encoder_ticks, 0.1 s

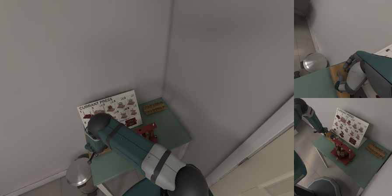R joints -34 81 84 -21 0, 539 337 24, 0 0 -100, 83 55 0, 13, tips 17 27 106, 17 66 107, 6 43 75. Torso joints 842. Base. Camera 14 143 1014, 64 -26 -72, -38 -93 0
1665,2966,3001,1804,2051,13,17,27,106,17,66,107,6,43,75,842,0,0,2048

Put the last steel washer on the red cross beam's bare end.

1665,2994,2974,1802,2051,13,17,26,106,17,66,107,7,43,74,842,0,0,2048
